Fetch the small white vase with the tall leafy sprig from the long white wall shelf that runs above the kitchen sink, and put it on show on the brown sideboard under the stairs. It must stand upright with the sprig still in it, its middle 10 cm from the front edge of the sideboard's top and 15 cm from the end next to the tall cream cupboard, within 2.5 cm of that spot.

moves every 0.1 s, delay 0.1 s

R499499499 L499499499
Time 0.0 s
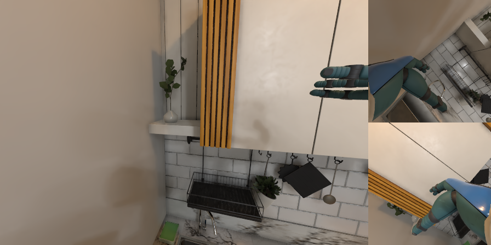C510 R562491305429486569568509573096t515488623i521606624m504606625e635547221 L461660319589486544545505411096t515512623i521394624m504394625e421633205 E514510

B500495503
B499482511
B498466520
B497453527
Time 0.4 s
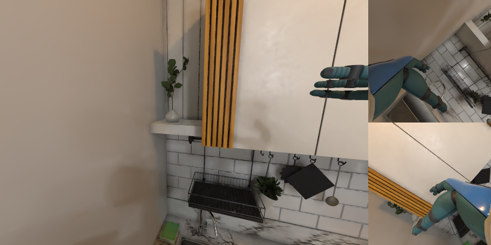C510 R563490305429487569568509573096t515488623i521606624m504606625e640547219 L463660318589485544545504411096t515512623i521394624m504394625e426632203 E514510

B497449530
R520501492 B497453528
B498466520
B499483510
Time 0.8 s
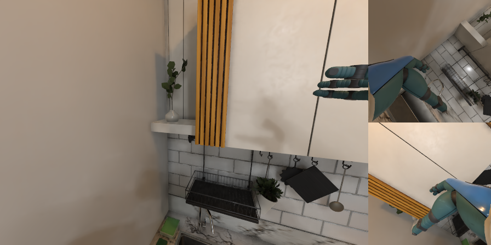C509 R563491305429485569568510573096t515488623i521606624m504606625e632548223 L461659319589486544545506411096t515512623i521394624m504394625e418633206 E514510

hold
hold
hold
hold
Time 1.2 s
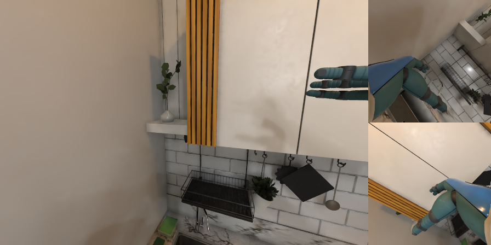C510 R560491305429486569568509573096t515488623i521606624m504606625e632544220 L459660319589486544545505411096t515512623i521394624m504394625e418633205 E514510

hold
hold
hold
hold
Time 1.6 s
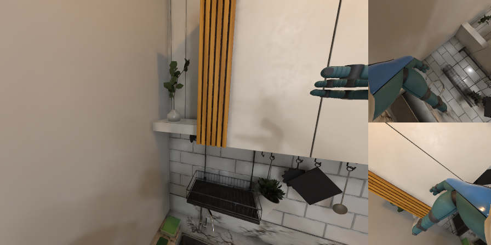C510 R563491305429486569568509573096t515488623i521606624m504606625e636547221 L462660319589486544545505411096t515512623i521394624m504394625e423633204 E514510

hold
hold
R491498500 L495500500t500501500i500499500
Lt500506498i500493497m500496498
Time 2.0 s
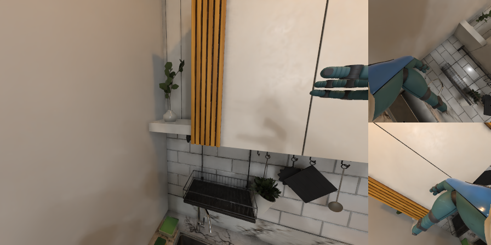C510 R562491305429485569568510573096t515488623i521606624m504606625e633547221 L461660319589486544545505411096t515512623i521394624m504394625e420633205 E514510

R494498500 Lt500514493i500485492m500489494
Lt502519488i500481488m500483489
Lt503519486i500482486m500483487
Lt500512489i500488489m500489491
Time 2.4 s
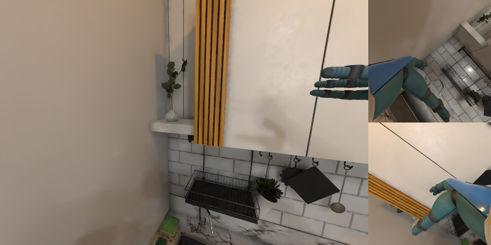C510 R563491305429486569568509573096t515488623i521606624m504606625e635547221 L462660318589486544545505411096t517531613i521378615m504378615e422633204 E514510

Lt501506494i500493492m500491493
Lt497502497m500495496
Lt499501499
R497504499500499499500 L499495502
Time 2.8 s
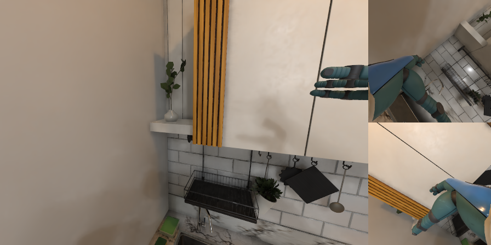C510 R563491305429486569568510573096t515488623i521606624m504606625e634547221 L462660319589486544545505411096t515536606i521371607m504370608e421633204 E514510

R498516500499496497500 L501485508500498500500
R501531501499492495500 L505474516500497500500
R504543501499489493500 L508465522499496499500
R506551502499487492500 L511459526499495499500
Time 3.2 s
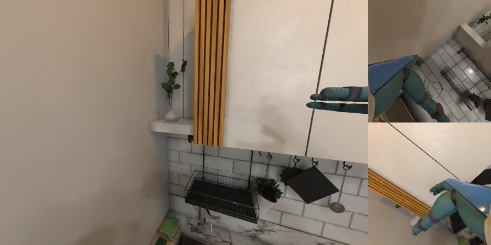C510 R563502305422491562561506579096t515488623i521606624m504606625e637562225 L464651324587486547548504412096t515536606i521371607m504370608e422633206 E514510

R505556502498486491500 L512455528499494499500
R504557501498485491500 L511453528499494500500
R502557500498485491500 L510452528499494500500
R500557500498485491500 L509452528499494499500
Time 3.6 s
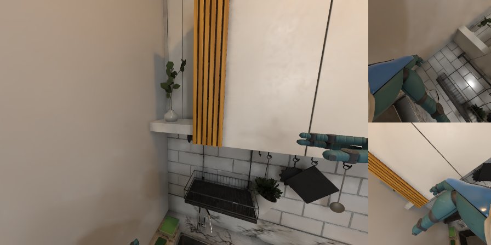C510 R564526305411502545545502589096t515488623i521606624m504606625e633589224 L468633336583487554555503416096t515536606i521371607m504370608e421636211 E514510

R499557500498486491500 L509452529499493499500
R499558501499487492500 L509452529499493499500
R499558501499489494500 L509453529499494500500e508514540
R498558500499490495500 L509453529499494500500e506512545
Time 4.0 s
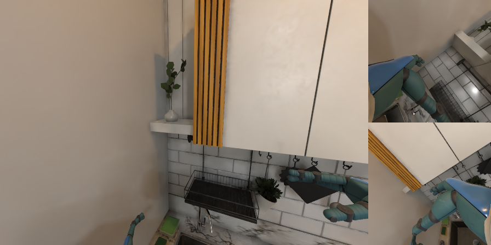C510 R565550305405512528528500596096t515488623i521606624m504606625e624609218 L472614349578487561562501422096t515536606i521371607m504370608e425642224 E514510

R497557498500491496500 L508452528499493500500e509510550
R496558498500492496500 L506451527499493500500
R496558497499494496500 L505451527499493500500
R497557496499497496500 L505451526499493500500
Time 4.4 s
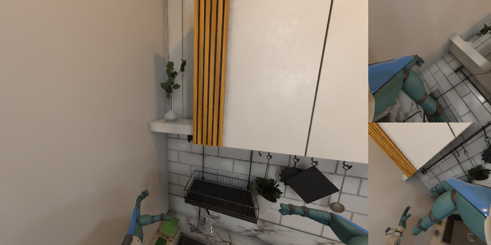C510 R564572304403516518518500598096t515488623i521606624m504606625e616620211 L475597359573488568568500427096t515536606i521371607m504370608e428645240 E514510

R498557496498499495500 L505450526499493500500e521497562
R499558495498502494500 L505449526499493501500e520491565
R499557495498504493500 L504450527499493502500e522485564
R499557494497506492500 L504451527499492501500e524480562
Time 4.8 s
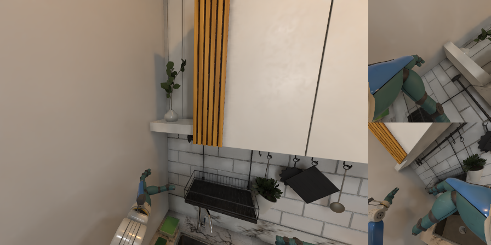C510 R564599303405524518519501598096t515488623i521606624m504606625e603629197 L478575372565490575575500434096t515536606i521371607m504370608e438642271 E514510

R500557494497508491500 L504449526499492501500
R500557493497510491500 L503449526498493501500
R500557493497511491500 L503449526498493502500
R500557493497511490500e471505475 L502450527496492502500e521459553
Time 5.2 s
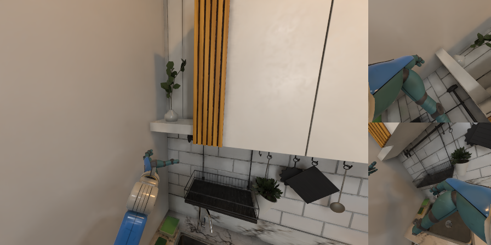C510 R564623301411536529532502595096t515488623i521606624m504606625e593630184 L479555384557493582582500442096t515536606i521371607m504370608e448630295 E514510

R500557494497511490500e469505479 L501450527494491503500e519452551
R500555494496510490500e470505483 L498450528492491504500e517446548
R499553494496510491500 L497449530490491505500e517440545
R499547494497509492500 L495451530489491506500
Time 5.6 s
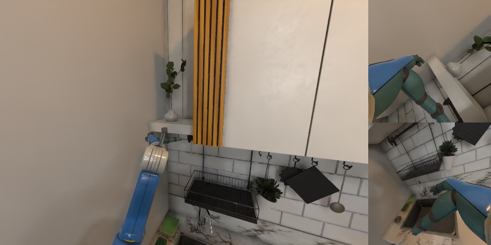C510 R565647299422548539546501589096t515488623i521606624m504606625e581633176 L479536396547505588588499453096t515536606i521371607m504370608e455609315 E514510

R499538495498507493500 L496454527490491506500
R500525496498505495500 L496460523491492505500
R500512498 L497467518492493504500
R500502499500501499500 L497476513495495503500
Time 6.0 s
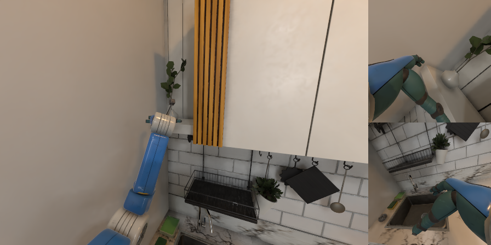C510 R566659298428554544552500585096t515488623i521606624m504606625e575633174 L478520407536520591593500463096t515536606i521371607m504370608e461586325 E514510

L498487506
hold
L499499498500500499500
hold
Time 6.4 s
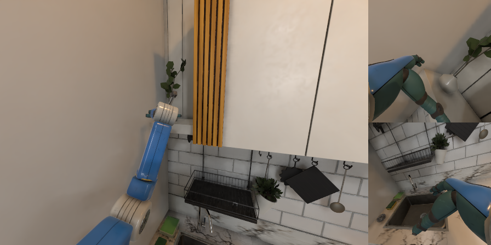C510 R566659298429555544552500585096t515488623i521606624m504606625e574633174 L477517409534522591594500465096t516536606i521371607m504370608e461581326 E514510

hold
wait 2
R499498498 L499498498
L499497497
hold
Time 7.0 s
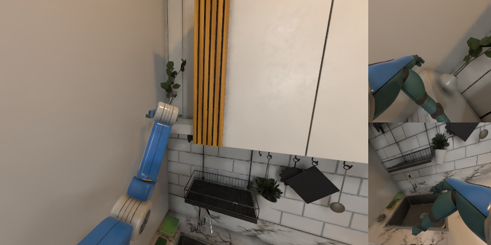C510 R566659298429555544552500585096t515488623i521606624m504606625e574633174 L477517408534522591594500465096t516536606i521371607m504370608e461581325 E514510

R500498499
hold
hold
L498501511500501500500t500496503i500504504m500505504
L497504524500503500500t500491507i500510509m500511509
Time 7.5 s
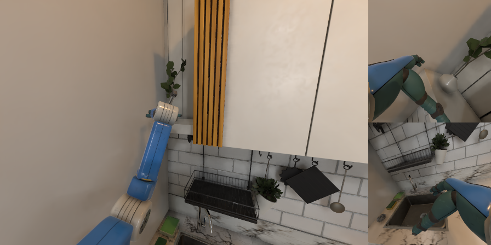C510 R566659298429555544552500585096t515488623i521606624m504606625e575633174 L477517408534522591594500465096t516536606i521371607m504370608e461581326 E514510

L496506534500504500500t500491508i500502502m500501500
L496506537500504500500t500493505i500504502m500501500e493490503
L496506538500504500500t500499502i500505504m500504504
L497505538501504500500t500494504i500510508m500510509
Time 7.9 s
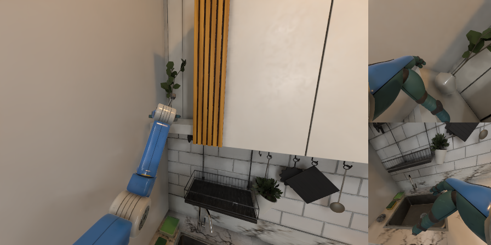C510 R566659298429555544552500585096t515488623i521606624m504606625e574633174 L477520421538523590592500461096t515528614i521376612m504374612e460578326 E514510

L500505537501504500500t500494504i500505504m500506505
L502504536501503500500t500495502i500503501m500501499
L506504536500502500500t500503498i500505503m500505503
L508503535t500497502i500504503m500504503
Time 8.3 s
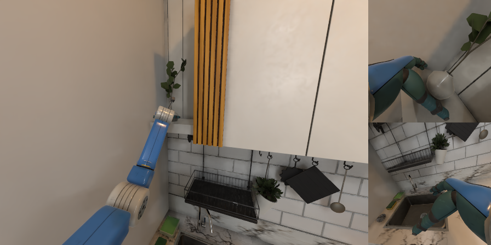C510 R566658298429555544552500585096t515488623i521606624m504606625e575633174 L477523438543523587590500456096t516522618i521384617m504381617e461568328 E514510

L509502528t500494504
L508501520t500497501i500504502m500505503
L505500510t500498501
Lt500499500
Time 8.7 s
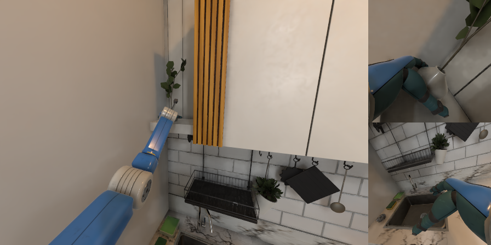C510 R566659298429555544552500585096t515488623i521606624m504606625e574633173 L481524450544523587589500455096t516519620i521389621m504387622e464556327 E514510

hold
Lt500494503i500506503m500506502
Lt500489505i500510504m500512503
R499499499 Li500510503m500511502
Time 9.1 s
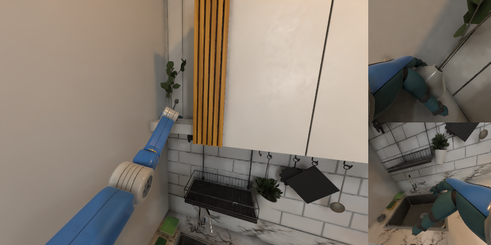C510 R566658298429555544552500585096t515488623i521606624m504606625e575633174 L481524450543523587590500455096t515516621i521392623m504392624e464555327 E514510

Lt500502499i500509502m500511501
Li500502501m500512500
Lm500512500
L499498498t500501499i500501500m500506500
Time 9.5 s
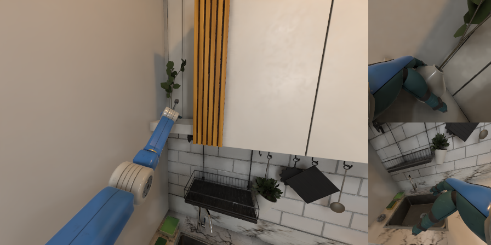C510 R566659298429555544552500585096t515488623i521606624m504606625e575633173 L481524450543523587590500455096t515514622i521400625m504408626e464555327 E514510

Lt500486504i500511502m500499500
Lt500473505i500518502m500502500
Lt501466505i499522501m500506499
Li499520500
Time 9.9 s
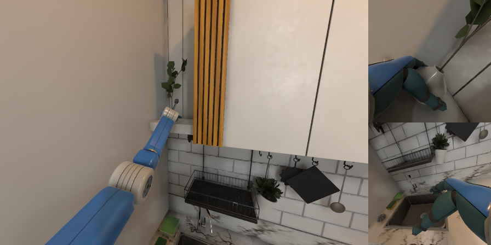C510 R566659298429555544552500585096t515488623i521606624m504606625e575633173 L481524450543523587590500455082t515506624i521406626m504411626e464555327 E514510

Lt501467502i499525498m500512498
hold
Li500521499
Li500518500
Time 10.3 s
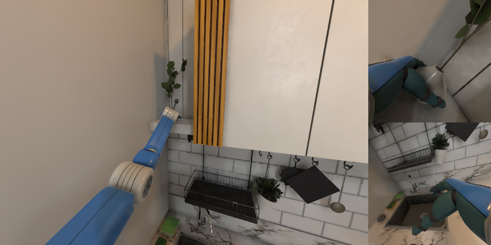C510 R566659298429555544552500585096t515488623i521606624m504606625e575633173 L481524450544523587590500455077t515505625i521412625m504413625e464555327 E514510

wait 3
L500498497
hold
hold
L500490495
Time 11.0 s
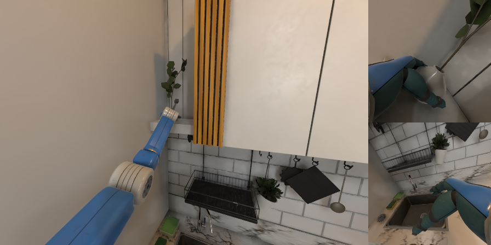C510 R566659298429555544552500585096t515488623i521606624m504606625e575633173 L481524450543523587590500455077t515505625i521411625m504413625e464556327 E514510

L499482492
L496478482501501500500
L493480470
L490487458500502500500
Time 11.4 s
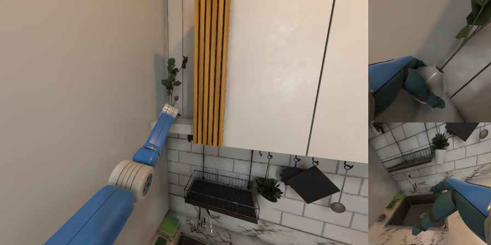C510 R566659298429555544552500585096t515488623i521606624m504606625e574633173 L480519446544522587589500455077t514505625i521411625m504413625e462559327 E514510

L488492450500503501500t503469502e486541501
L486498445500503501500e484542499
L486498443500503500500
L487498443500504500500
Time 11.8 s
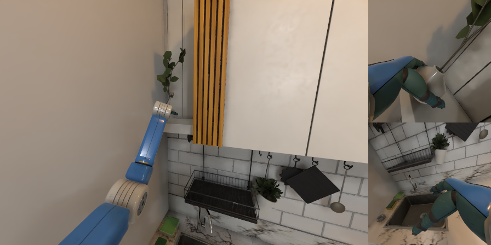C510 R566659298429555544552500585096t515488623i521606624m504606625e574633173 L477517429546523586588501452078t514505625i521412625m504413625e458572327 E514510

L489498443500505500500
L490497443500506500500
L491497443500508500500e489518496
L493500443500511500500e488516496
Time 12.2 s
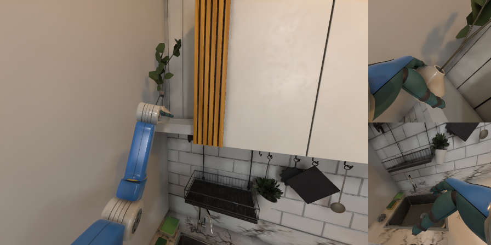C510 R566659298429555544552500585096t515488623i521606624m504606625e575633173 L472517407552522583585501447078t514505625i521412625m504413625e455584325 E514510

L494504444499513500500
L497517450499509500500
L500530457t504469502m501511499
L505543467499497501500
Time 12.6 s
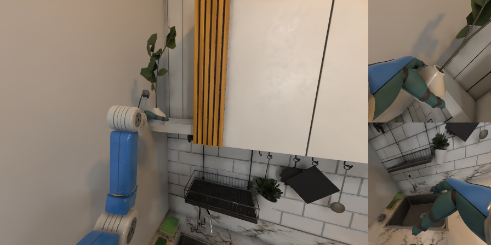C510 R566659298429555544552500585096t515488623i521606624m504606625e575633174 L471522384563522574576500435078t514505625i521412625m504413625e451596322 E514510

L507548475500493501500
L508552479500491500500e496548470
L507552480499490500500e495546467
L506551480499490500500e495543464
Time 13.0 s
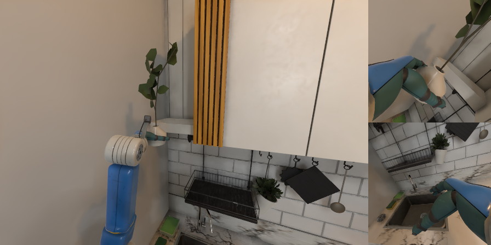C510 R566659298429555544552500585096t515488623i521606624m504606625e575633174 L473539375557522579581501442078t515505625i521412625m504413625e450611313 E514510

L506551479500490500500e495541461
L507551479500491500500e494539459
L507551479499491500500t503470502e494535457
L508551479499492500500e493531455
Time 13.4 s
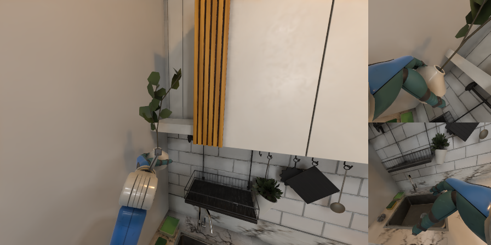C510 R566659298429555544552500585096t515488623i521606624m504606625e575633174 L475561368545522587589501454078t515505625i521412625m504413625e448628298 E514510

L509550479500494500500e484526457
L511550479500497500500e480522458
L512548479500500500500e480518458
L514547479499504500500e481515456
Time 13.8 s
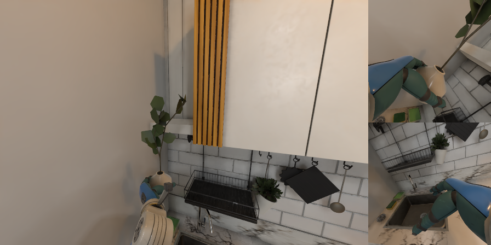C510 R566659298429555544552500585096t515488623i521606624m504606625e575633174 L479585359537522590592501462078t516505625i521412625m504413625e440641275 E514510

L516546478499507500500e478511456
L519545478499511500500e474507458
L521544478500513500500e471503462
L522544478500515500500t502471502i499519499m500510499e469499466
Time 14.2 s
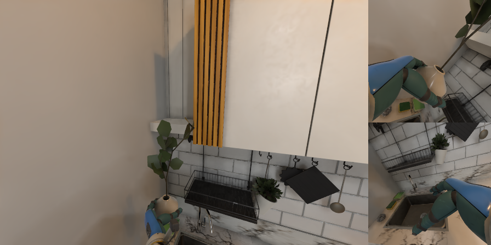C510 R566659298429555544552500585096t515488623i521606624m504606625e575633174 L487604351547522585588501452078t516505625i521412625m504413625e430644258 E514510

L522544478500516500500e470496470
L521542478500516500500e473494475
L521541479499515500500e476493480
L519536481499514500500e481493485
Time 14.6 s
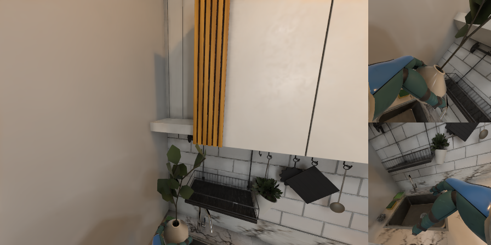C510 R566659298429555544552500585096t515488623i521606624m504606625e575633174 L496620343562522575577501436077t516505625i521412625m504413625e422643249 E514510

L516530484500512500500e486495490
L513524487500509500500e490497494
L509518490500507500500e493497497
L505509494
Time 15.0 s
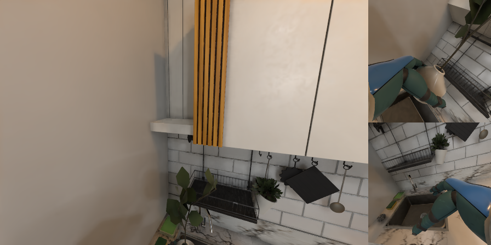C510 R566659298429555544552500585096t515488623i521606624m504606625e575633174 L504634336574522564565501424077t516505625i521412625m504413625e416641244 E514510

Lt501472502i499518500
hold
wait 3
L498498500
L498498501
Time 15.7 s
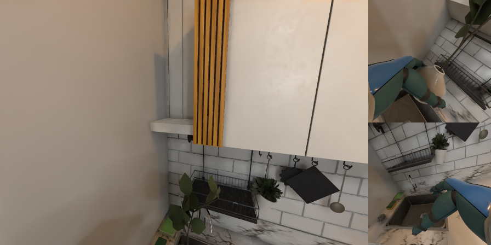C510 R566659298429555544552500585096t515488623i521606624m504606625e575633174 L505637335576522561563501422077t515505625i520412625m504413625e415640244 E514510

L499498500
hold
hold
E492505
E468520
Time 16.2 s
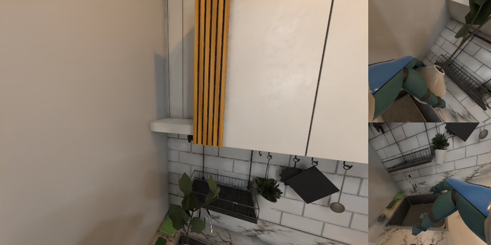C510 R566659298429555544552500585096t515488623i521606624m504606625e575633174 L505637335576522561563501422077t515505625i520412625m504413625e415640244 E514510

E435541
E406559
E392568
E401563
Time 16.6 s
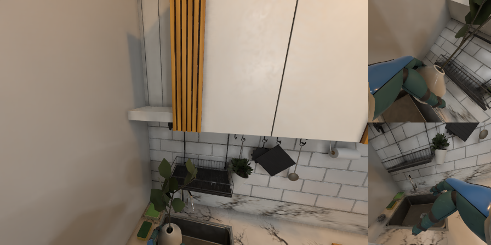C519 R545655313420555524529500596096t515488623i521606624m504606625e586629195 L477633333558522579581501441077t515505625i520412625m504413625e413636221 E500519

E429545
Lt500472502i500519500
hold
hold
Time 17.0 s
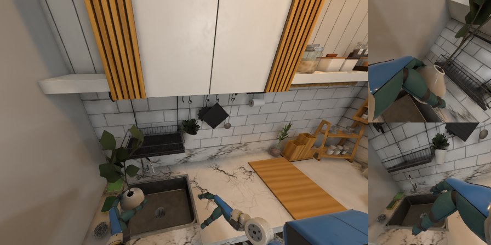C530 R518650323416555500499500600096t515488623i521606624m504606625e591625222 L446628322532522592594501467077t515505625i521412625m504413625e418632197 E483530

hold
hold
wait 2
B500499498
B499497494
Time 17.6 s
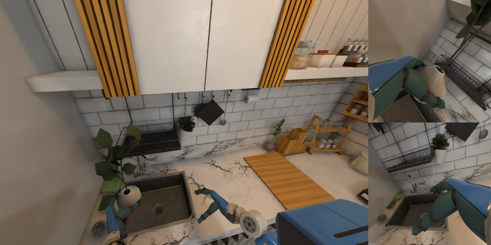C530 R517650323416555499498500600096t515488623i521606624m504606625e591625223 L445628321531522592595501468077t514505624i521412625m504413625e419632196 E482530

B498494489
B497492483
Lt503472503 B497490478
B496488472
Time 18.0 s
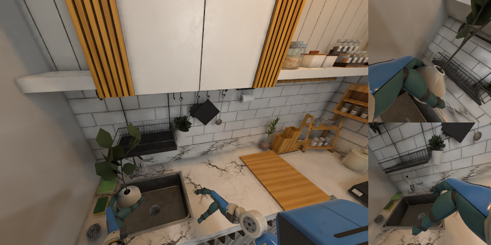C530 R517650323417555499498500600096t515488623i521606624m504606625e592625223 L446628321531522592595500468078t514505624i521412625m504413625e420632196 E482530

B495485466
B494483461
B493481456
B492479452
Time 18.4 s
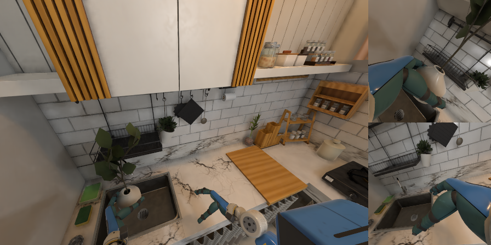C530 R517650323416555499498500600096t515488623i521606624m504606625e592625223 L445628321531522592595501468078t514506625i521411625m504413625e419632196 E482530

B491477446
B491475442
B490473437
B489471434
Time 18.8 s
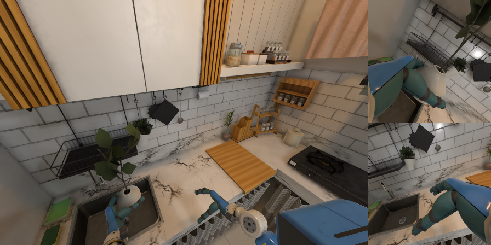C530 R517650323416555499498500600096t515488623i521606624m504606625e592625223 L446628321531522592595501468078t514506625i521411625m504413625e419632196 E482530

B488470431
B487468427
B487467423
B486466419
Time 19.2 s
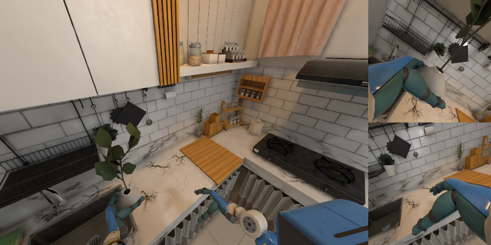C530 R517650323416555499498500600096t515488623i521606624m504606625e592625223 L445628321531522592595501468078t514506625i521411625m504413625e419632195 E482530

B486465417
B485464415
B485462412
B485462412
